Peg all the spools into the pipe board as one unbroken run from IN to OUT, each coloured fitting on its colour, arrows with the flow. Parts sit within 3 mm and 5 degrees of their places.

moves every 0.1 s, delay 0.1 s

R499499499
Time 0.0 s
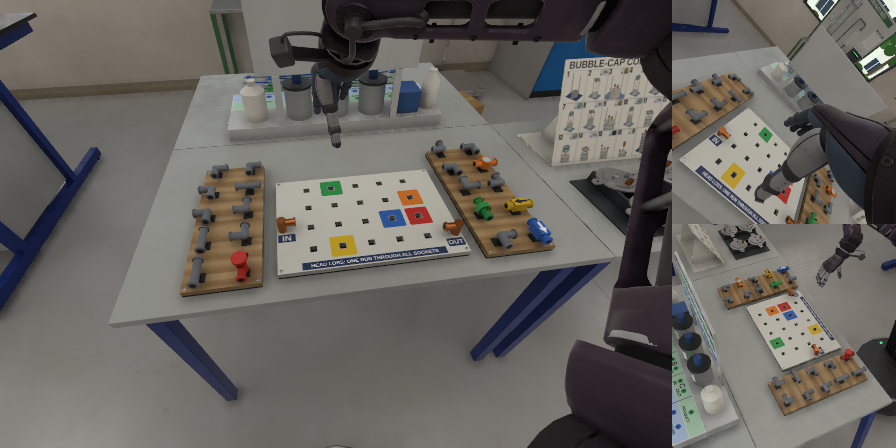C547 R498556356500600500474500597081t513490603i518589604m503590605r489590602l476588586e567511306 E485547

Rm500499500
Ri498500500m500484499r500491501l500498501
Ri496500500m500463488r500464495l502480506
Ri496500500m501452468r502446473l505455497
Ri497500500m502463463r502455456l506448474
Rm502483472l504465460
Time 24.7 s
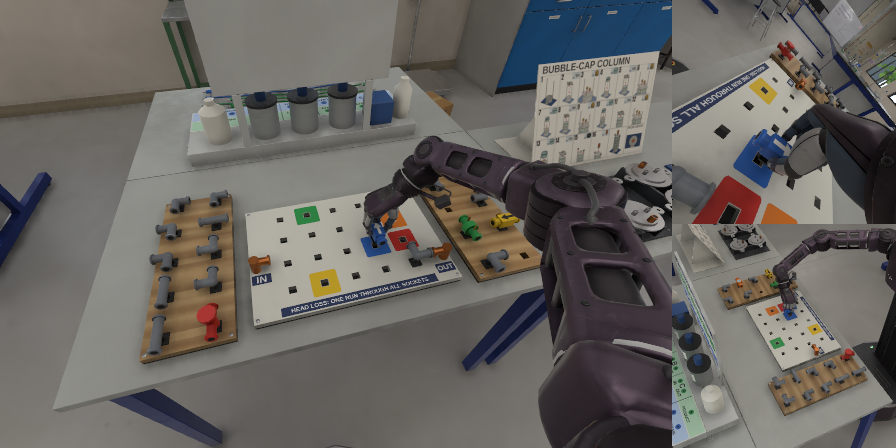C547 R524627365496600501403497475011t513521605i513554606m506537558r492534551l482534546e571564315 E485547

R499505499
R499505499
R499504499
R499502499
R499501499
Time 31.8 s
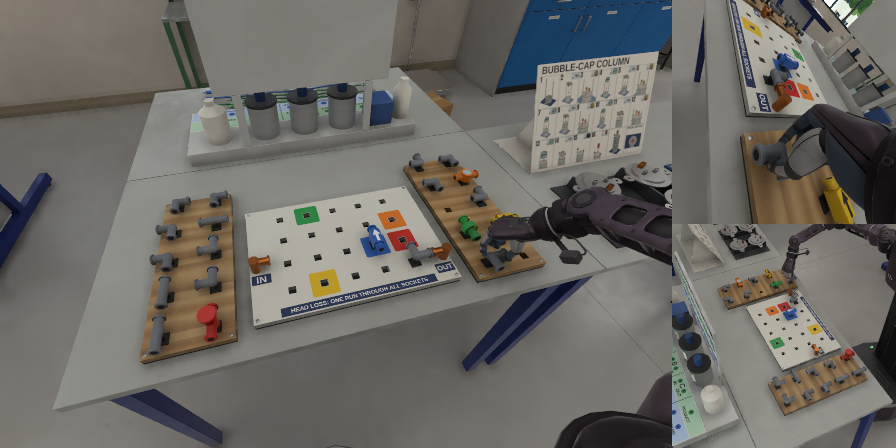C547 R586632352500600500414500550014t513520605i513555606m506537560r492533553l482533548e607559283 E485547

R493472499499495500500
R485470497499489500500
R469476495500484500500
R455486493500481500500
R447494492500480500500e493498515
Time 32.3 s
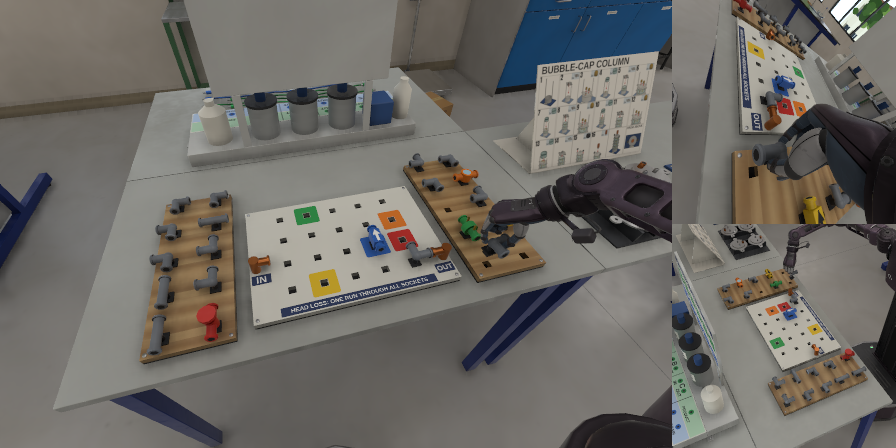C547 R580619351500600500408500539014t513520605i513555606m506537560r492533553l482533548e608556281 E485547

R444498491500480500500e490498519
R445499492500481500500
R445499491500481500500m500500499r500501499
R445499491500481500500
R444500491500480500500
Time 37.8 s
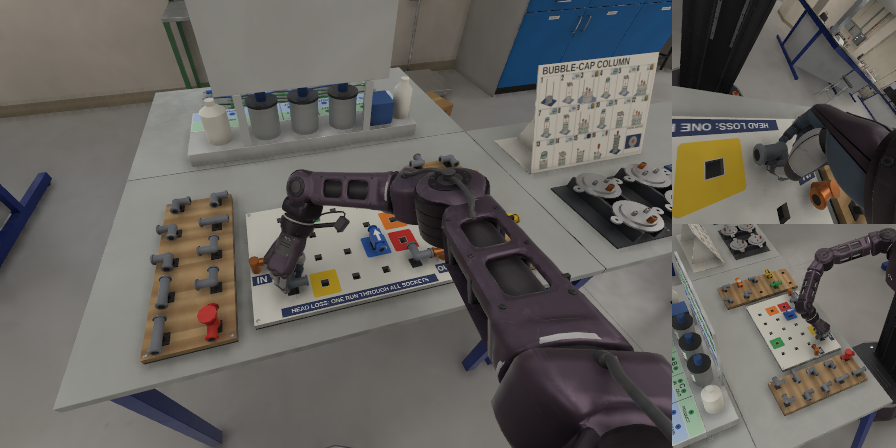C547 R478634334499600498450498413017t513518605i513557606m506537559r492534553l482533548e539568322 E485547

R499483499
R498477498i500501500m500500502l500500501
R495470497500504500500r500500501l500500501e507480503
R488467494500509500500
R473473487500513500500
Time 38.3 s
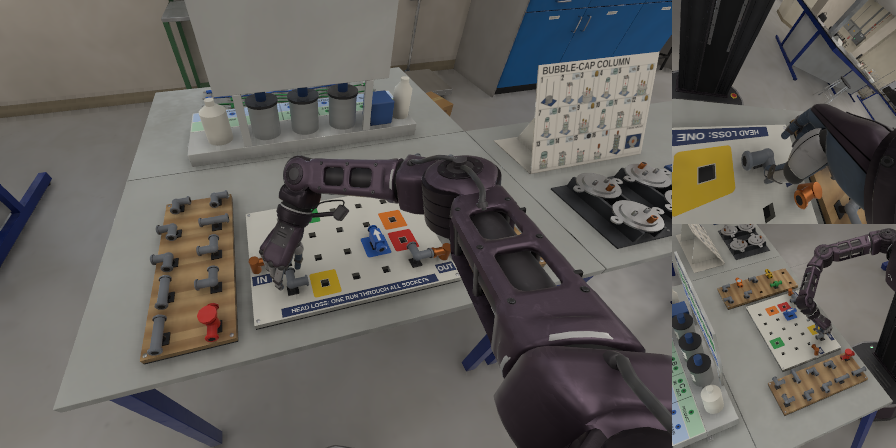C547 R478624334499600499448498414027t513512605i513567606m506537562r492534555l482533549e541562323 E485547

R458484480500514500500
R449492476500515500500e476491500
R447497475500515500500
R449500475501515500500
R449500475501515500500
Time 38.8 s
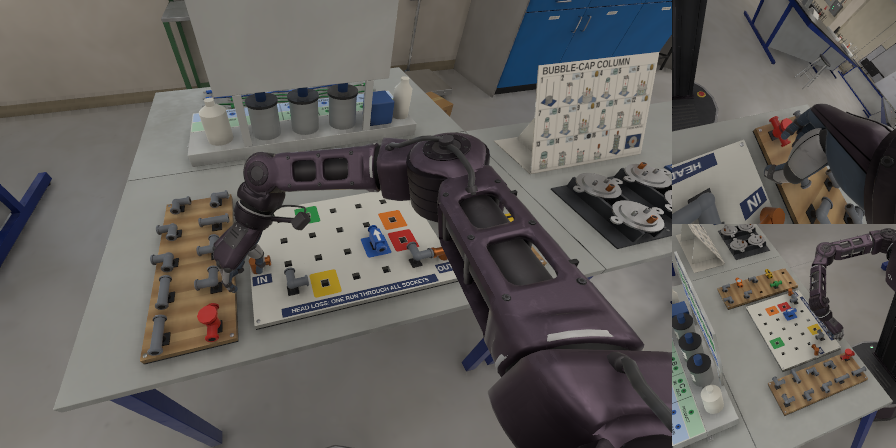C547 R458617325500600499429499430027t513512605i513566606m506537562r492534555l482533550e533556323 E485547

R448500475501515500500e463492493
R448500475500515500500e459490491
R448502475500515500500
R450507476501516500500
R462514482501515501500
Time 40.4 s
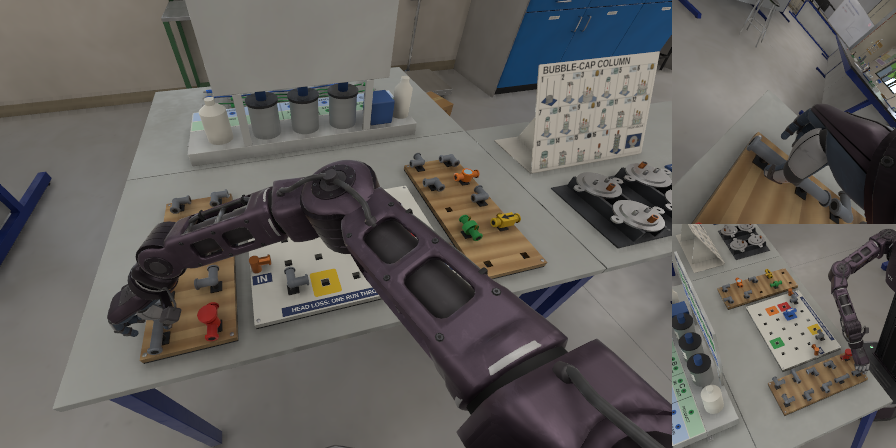C547 R420627307500600500403500474027t513512605i513566606m506537562r492534555l482533550e504560314 E485547

R500500500
hold
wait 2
R501507499t500505500i500494500e500509499
R501514499e502518498
R500515500t500505500i500493500e501519497
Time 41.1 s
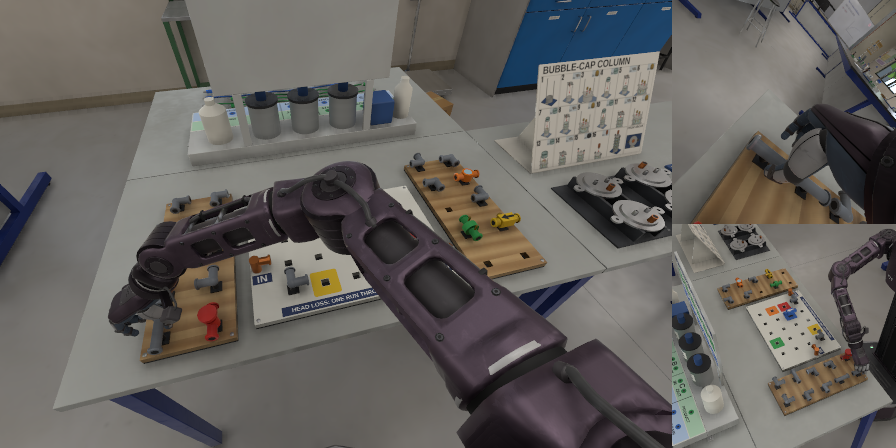C547 R420628307500600500403500474026t513512605i512565606m506537562r492534555l482533550e504562314 E485547

R500510500t500505500i500493500e501513498
R500505499t500504500i500493500e500506499
Rt500504500i501492500e500504499
Rt500505500i501492500
Rt500505500i501492500
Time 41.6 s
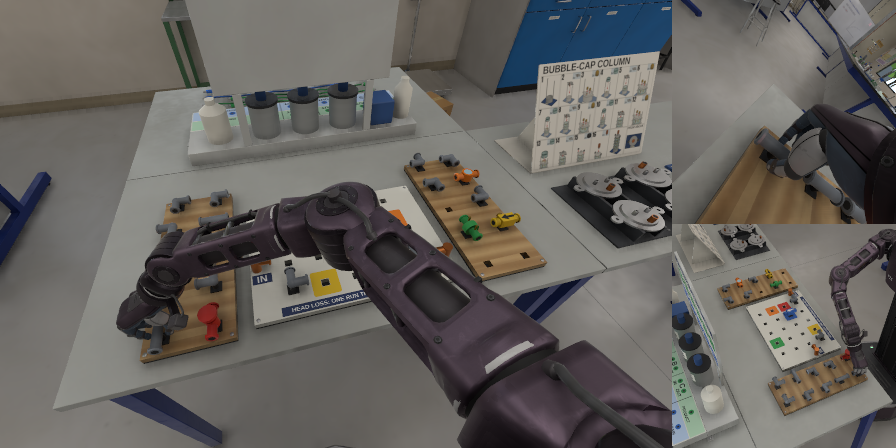C547 R420633307500600500403500474012t513520605i513553606m506537562r492534555l482533550e505568313 E485547

Rt500505500i501492500
Rt500501500i500496499
Rt500503499i501494498
R500499499m500500499r500500499l500500499
R500496499m500500498r500500498l500500498
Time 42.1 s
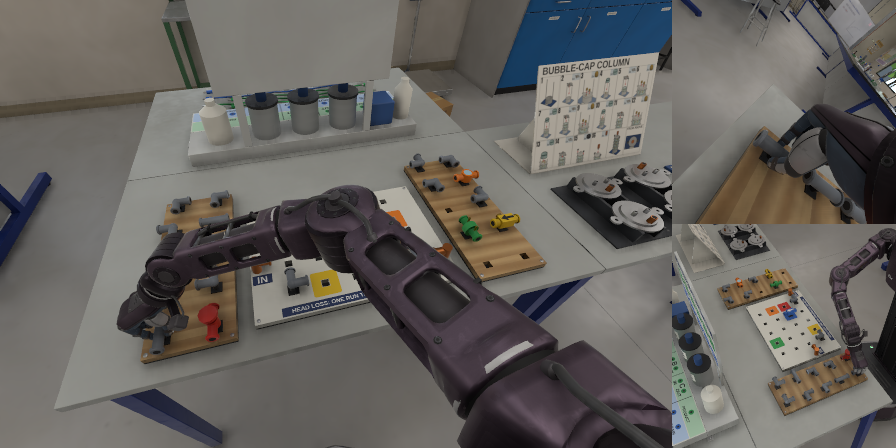C547 R420633307500600500403500474008t513522605i513548606m506537562r492534555l482533550e505568313 E485547

R500491499i500496499e502499502
R500484499e504499503
R501477499500501500500e506497504
R502470500500506500500e509492506
R506466501500511500500e514492508
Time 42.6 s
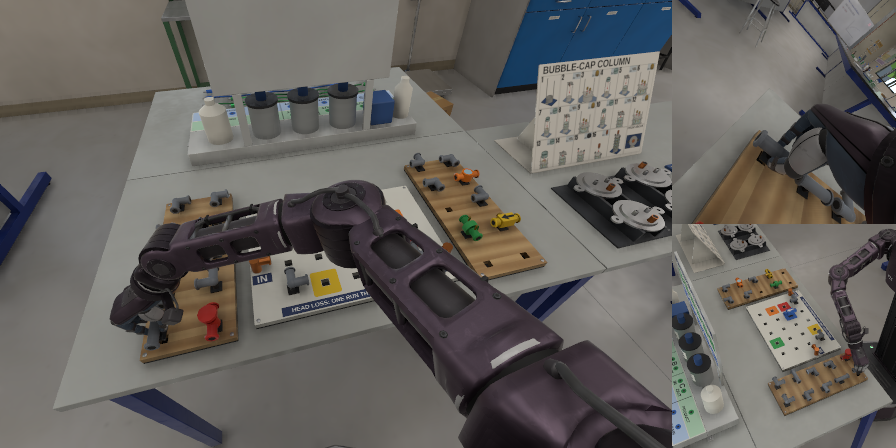C547 R420625307500600500403500476008t513522605i513548606m506537560r492534553l482533548e508566315 E485547

R518466506500516500500e526491512
R531470512500518500500e534489514
R542481516500520500500e543490514
R548493518500520500500e549493512
R550499518499520499500
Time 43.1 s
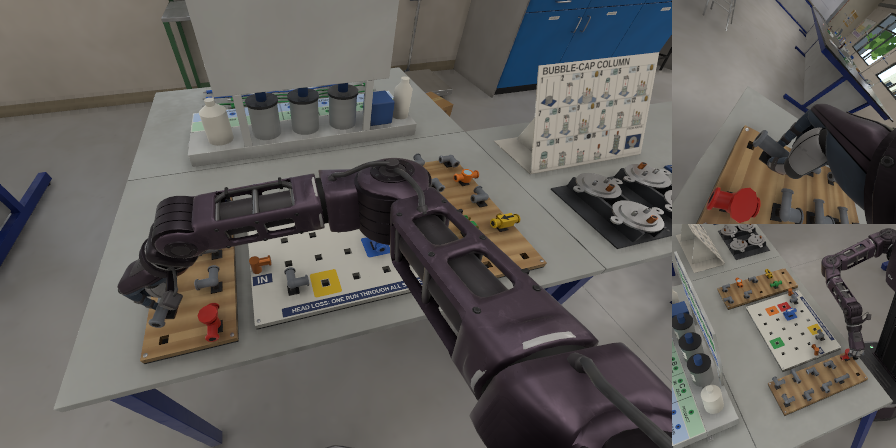C547 R431612312500600501400500502008t513522605i513548606m506537560r492534553l482533548e521562321 E485547

R550500518499519499500
R550500518500519500500
R550500518500519500500
R550500518500519499500
R549500518500519499500e543497493
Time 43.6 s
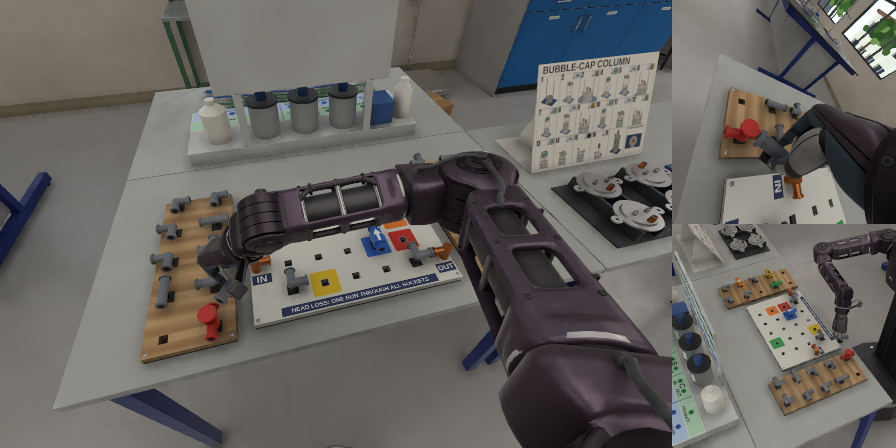C547 R460612323499600500408499539008t513522605i513548606m506537560r492534553l482533548e551562322 E485547

R549500518500519499500
R549500518500519499500
R549500518500520499500
R549500519500520500500
R549499519500519500500
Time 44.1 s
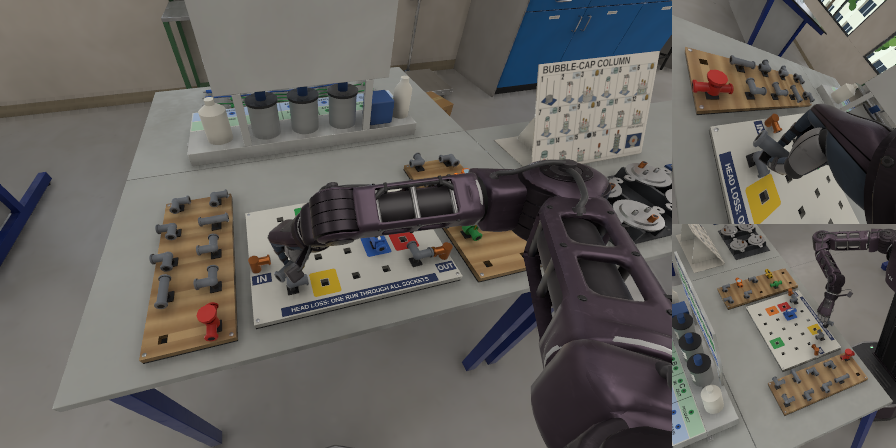C547 R483612332500600500424500565008t513522605i513548606m506537560r492534553l482533548e568562317 E485547

R549500518500519499500e534495481
R547507518500519499500e530497481
R542515516500519500500e524504482
R530525511500519500500e513512488
R517530506500519499500e501513497
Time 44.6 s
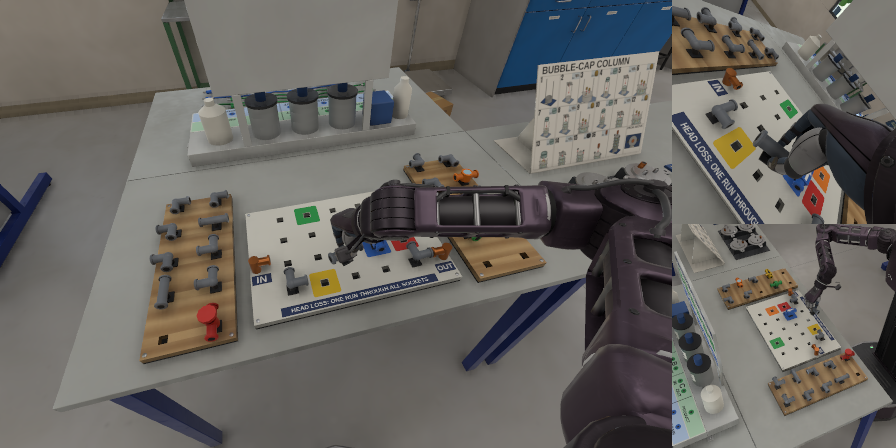C547 R507615342500600500450500587008t513522605i513548606m506537560r492534553l482533548e585562308 E485547

R506526502500517499500e494510503
R501518501501513500500
R500509500501507500500
hold
hold
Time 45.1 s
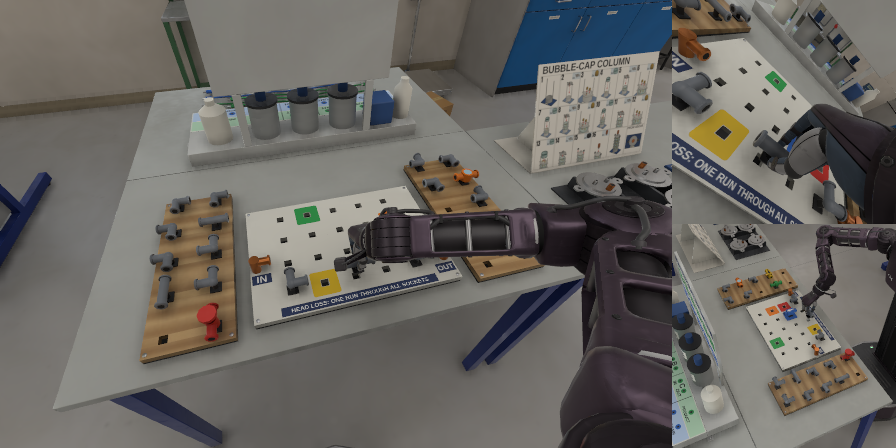C547 R512626344500600500474500596008t513522605i513548606m506537560r492534553l482533548e584567307 E485547

hold
hold
hold
R499499499
R498499499
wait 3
R499500499499501500500
R499501500
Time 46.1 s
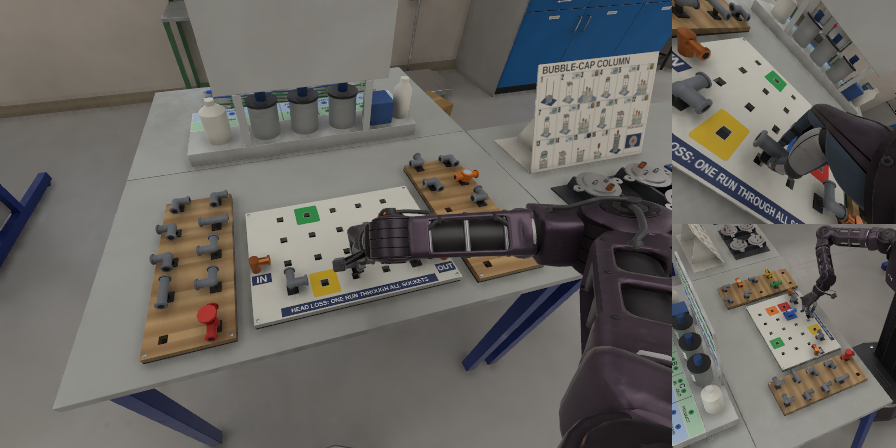C547 R512626344500600500474500597008t513522605i513548606m506537560r492534553l482533548e583567308 E485547

R498502501498501499500
R498502501
R498503500499500499500
R499504500
R499505499
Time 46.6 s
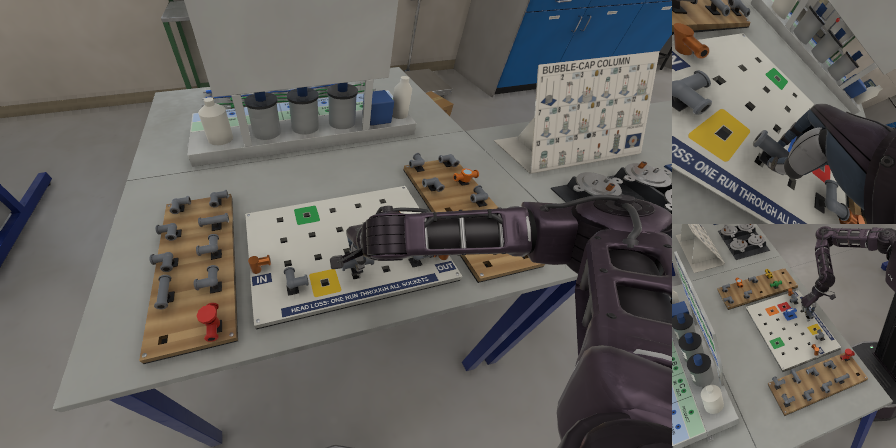C547 R511627344501600498475502597008t513522605i513548606m506537560r492534553l482533548e582567309 E485547

R500505499
R500506499
R500505499
R499504499
hold
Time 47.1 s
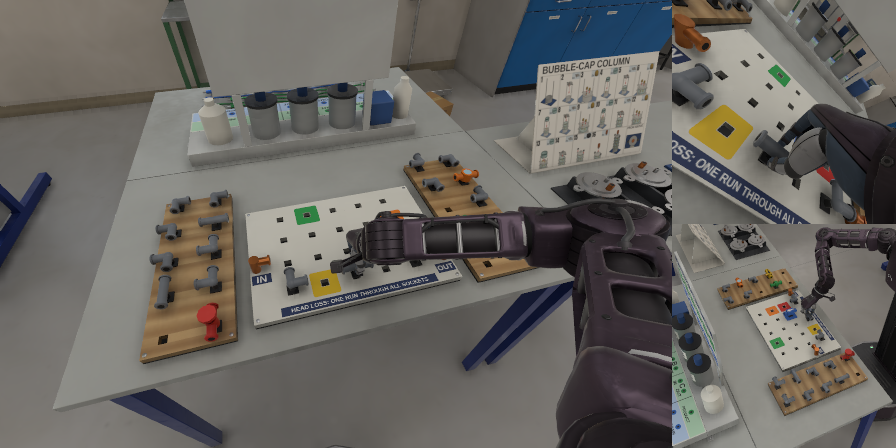C547 R512630344501600498475502597008t513522605i513548606m506537560r492534553l482533548e582569308 E485547

R499502500
R499503500
R499504499
R500505499
R500504499
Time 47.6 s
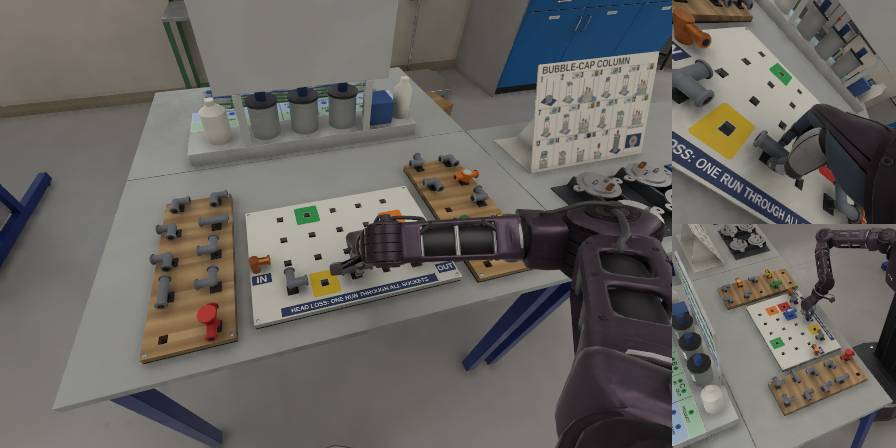C547 R511632344501600498475502597008t513522605i513548606m506537560r492534553l482533548e581570308 E485547

hold
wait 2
Rt500502499i500498499
R499500499t500501500i500499500
Rt500498500i500502500
Rt500496500i500504500
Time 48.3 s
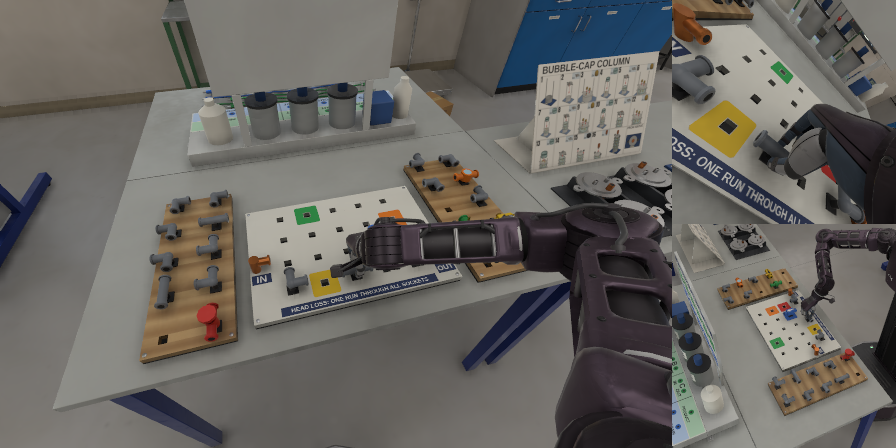C547 R512633344501600498475502597009t513521605i513549606m506537560r492534553l482533548e581570308 E485547

R499496499t500492500i499511499
R499491499t500483500i499522499m500500501r500500501l500500501
R499483500t500489500i499518499m500500502r500500502
R498478499t500495500
R488476498500496500500l500500501e496487506
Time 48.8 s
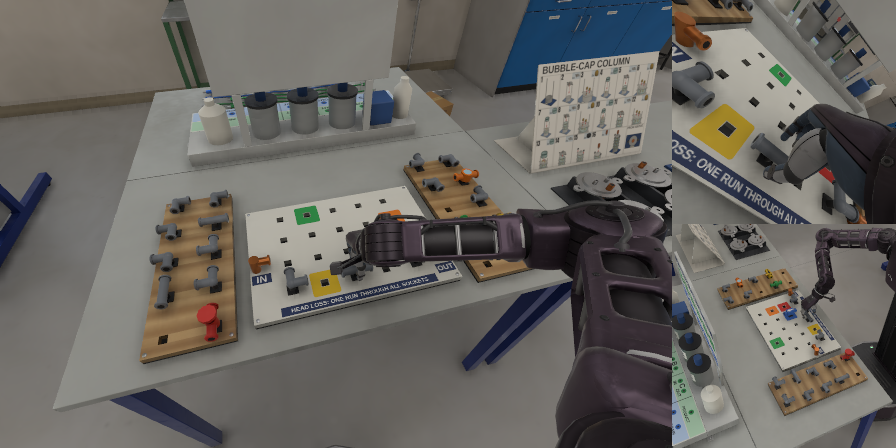C547 R511630344501600498475502597031t512508605i512567606m506537561r492534554l482533549e582569308 E485547

R474478497500491500500
R458486495500487500500i501500500
R446494494500485500500
R442499493500485500500e456502520
R440500493501485500500
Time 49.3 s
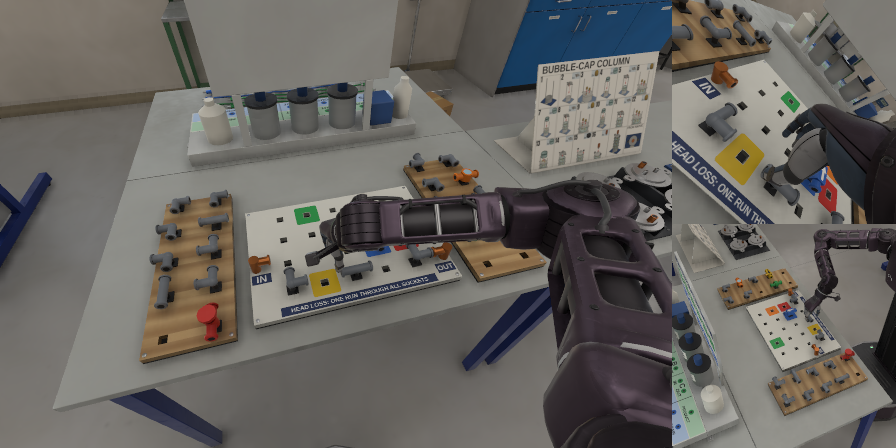C547 R496621343501600498460502592032t512509605i513570605m506537562r492534555l482533549e572566315 E485547

R441500493501485501500
R442500492500485501500
R442500492500485501500
R441499493501485501500e450498506
R441499493501485501500
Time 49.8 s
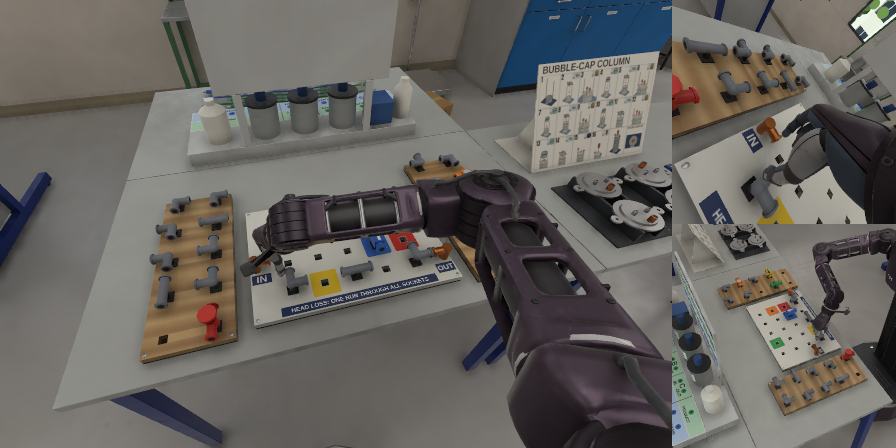C547 R466622339501600498437502578032t512509605i513570605m506537562r492534555l482533549e548568321 E485547

R442500493501485501500
R450504493501485501500
R459509494501485501500
R475512497500487501500
R488513498500490501500
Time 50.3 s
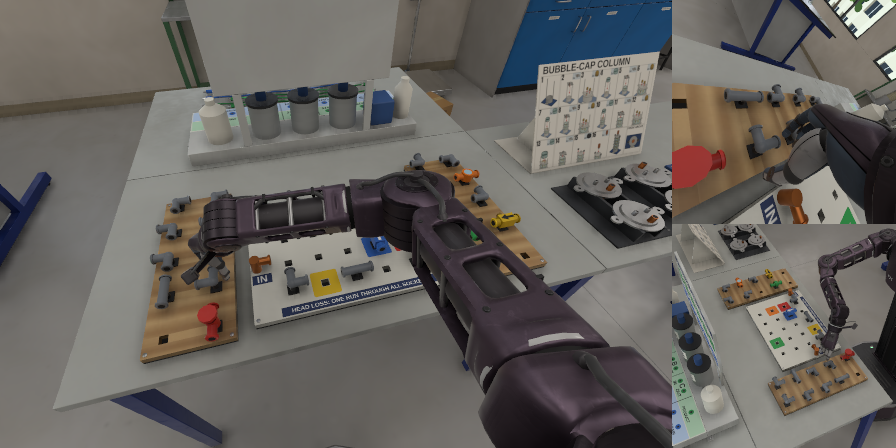C547 R440623336501600500419501558032t512509605i513570605m506537562r492534555l482533549e526568320 E485547

R497509499
hold
hold
hold
hold
R500507499500499500500t500504500i500495500
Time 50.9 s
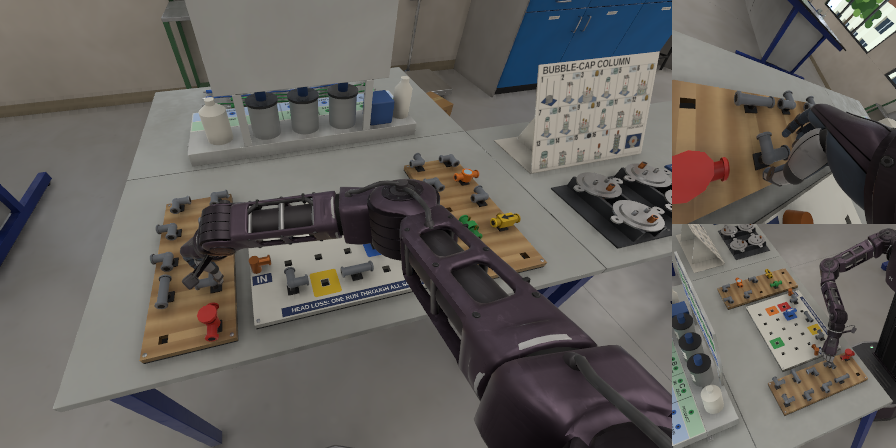C547 R437627336500600500414500551032t512509605i513570605m506537562r492534555l482533549e523570319 E485547

R500513499
R499514499t500504500i500495500
R499510499t500504500i500495500
Rt500504500i500495500
Rt500504500
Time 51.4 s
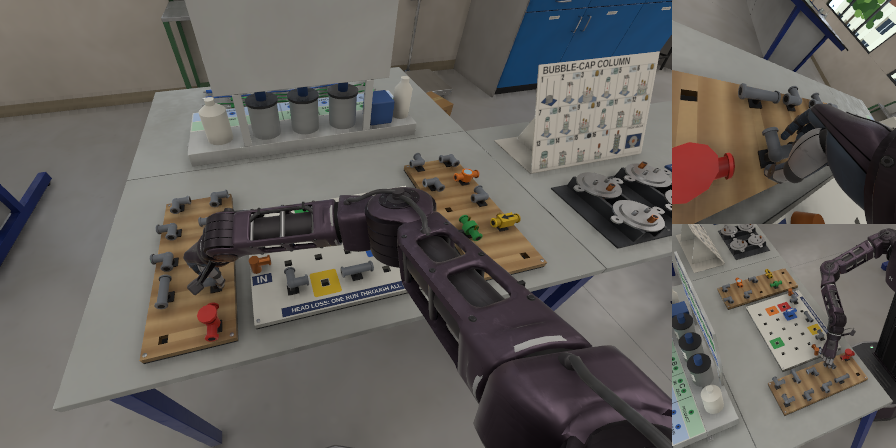C547 R437632336500600499413500550025t513513605i513564605m506537562r492534555l482533549e523573318 E485547

R500500499t500505500i500496500
Rt500505500i500496500
Rt500505500i500496500
Rt500505500i500496500
Rt500505500i500496500
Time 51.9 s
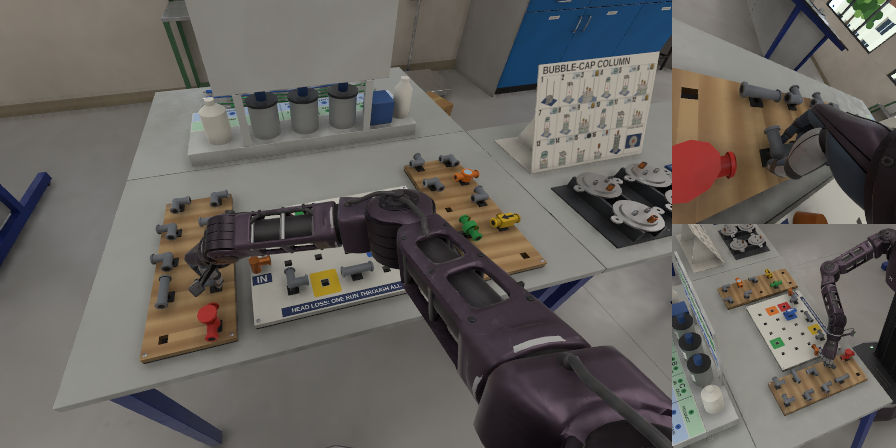C547 R437633336500600500413500550015t513520605i513557605m506537562r492534555l482533549e523574318 E485547

Rt500501500i500496500
Rt500504499i500497499
R499499499i500498499m500500499r500500499l501500499
R499496499t500506498i500497499m500500498r499500498
R500491499t500505499l500500498e500490503
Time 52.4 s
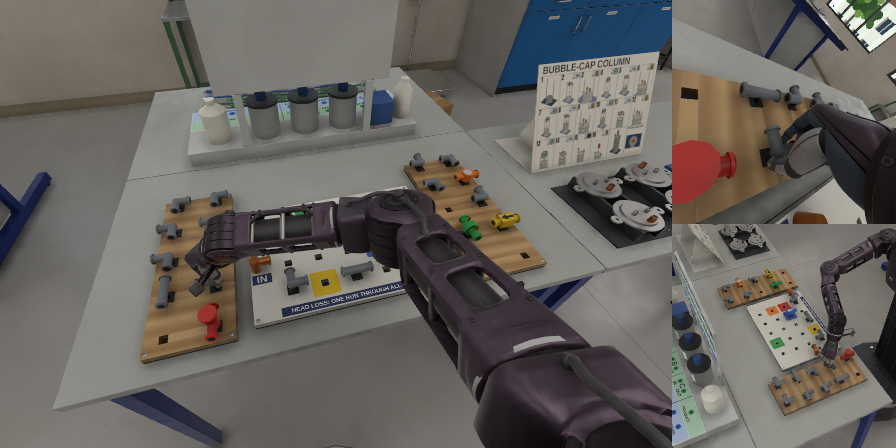C547 R437632336500600499413500550013t513521605i513557605m506537561r492534555l482533549e523574318 E485547

R500484499e501487504
R500478499501501500500
R501476499500506500500
R504477501500511500500
R511480504500516500500
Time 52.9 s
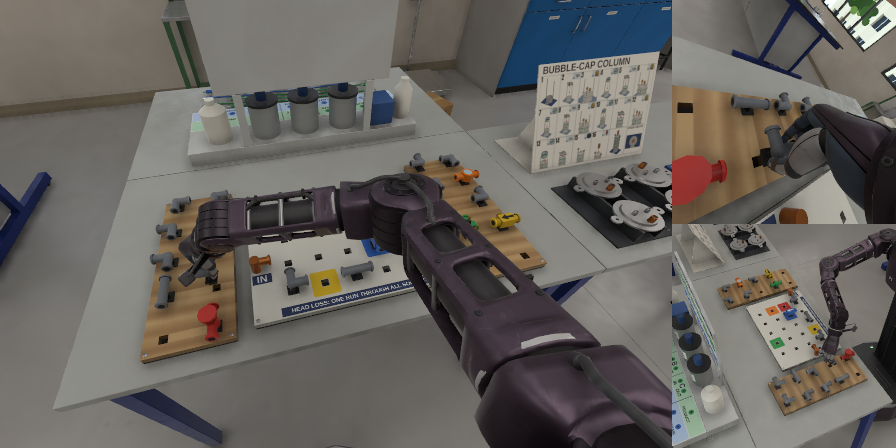C547 R437623336500600500416500554012t513522605i512557605m506537560r491534553l482533548e523568320 E485547

R519482507500518499500
R525488508500519499500
R528494509500520500500
R529498510500520500500
R529499510500519499500e516497502
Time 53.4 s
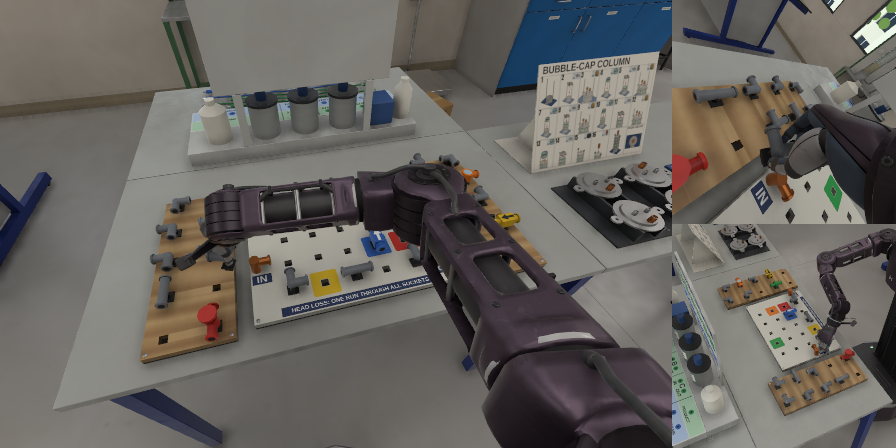C547 R450617341500600500441500581012t513522605i512557605m506537560r491534553l482533548e532566322 E485547

R528500510500519499500e514488503
R528500510500520499500e512482503
R528499510500520500500e512479503
R529499510500519500500e509476503
R529500510500519499500e509477502
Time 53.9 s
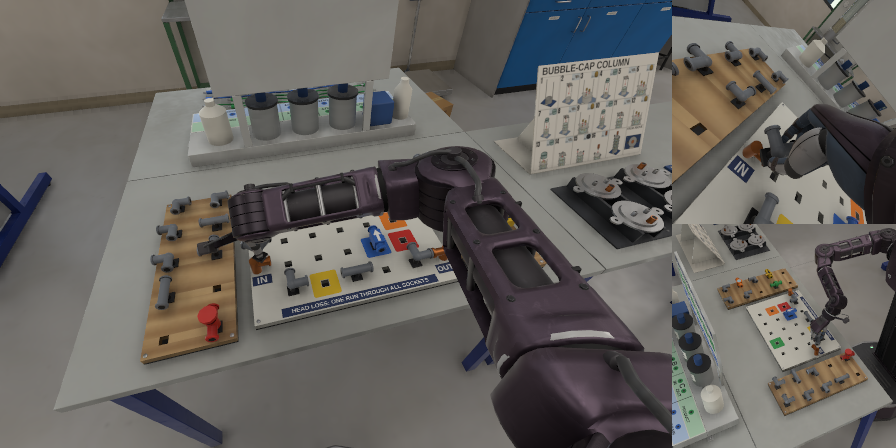C547 R465617347500600499472500596012t513522605i512557605m506537560r491534553l482533548e538557323 E485547

R529499510500519499500e507477501
R528499510500520499500
R528499510500520500500
R529500510500519500500
R529501509500519500500
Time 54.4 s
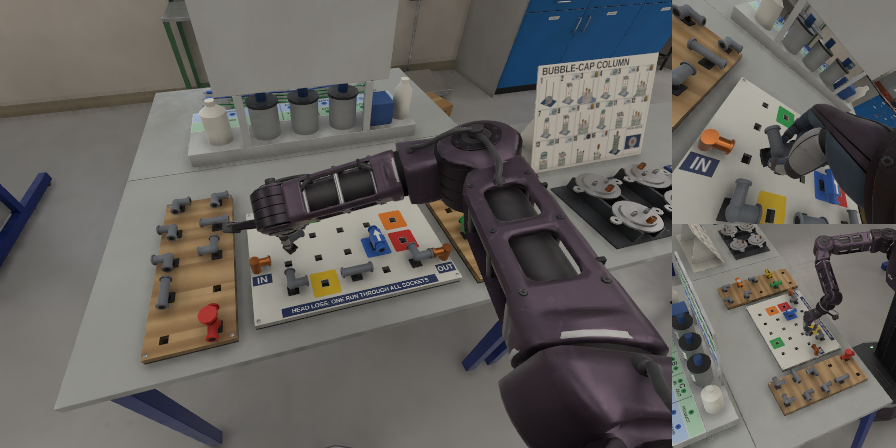C547 R480618352499600499506501600012t513522605i512557605m506537560r491534553l482533548e544553323 E485547

R527506509500519499500
R524510508500520499500
R517514506500519499500
R510516503500519500500
R505515501500516500500
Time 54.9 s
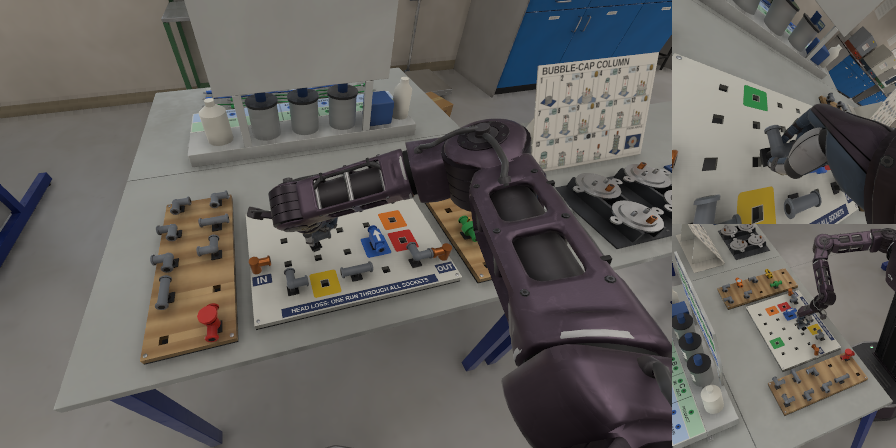C547 R490623356500600499536501593012t513522605i512557605m506537560r491534553l482533548e544552323 E485547

R501510500500513500500
hold
Re475468497
Re478469497
Re478469497
Re478469497
Re478469497
Re478469497
Re478469497
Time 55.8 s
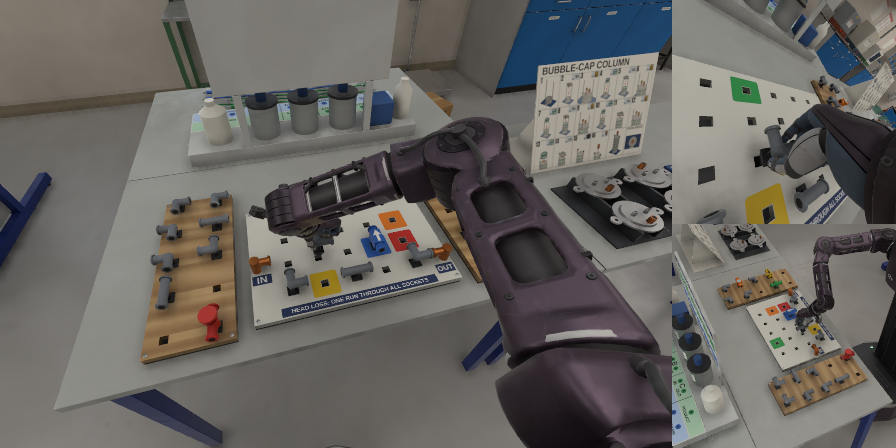C547 R491626357499600499550501587012t513522605i512557605m506537560r491534553l482533548e539552324 E485547

Re478469497
Re495495500
hold
R499501498501501499500e495496500
R499503498
R499504498
R499505498
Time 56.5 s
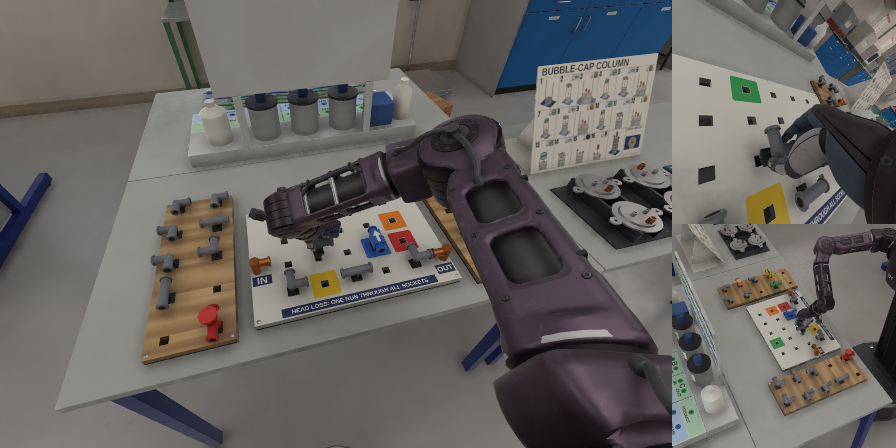C547 R491628357500600500550500586012t513522605i512557605m506537560r491534553l482533548e538551324 E485547

R500505498
R500506499
R499505499
R499504499
R499503499
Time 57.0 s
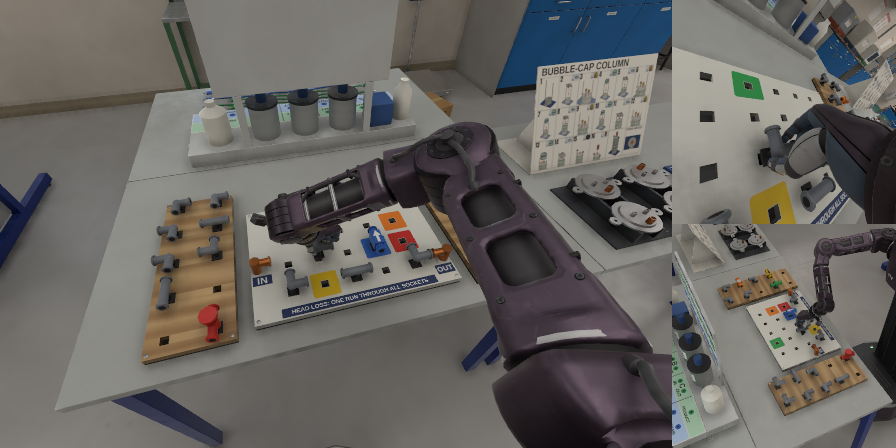C547 R491631356500600500550500586012t513522605i512557605m506537560r491534553l482533548e537554323 E485547

R499502499
R499502499
R500503499
R500504498
R500505498
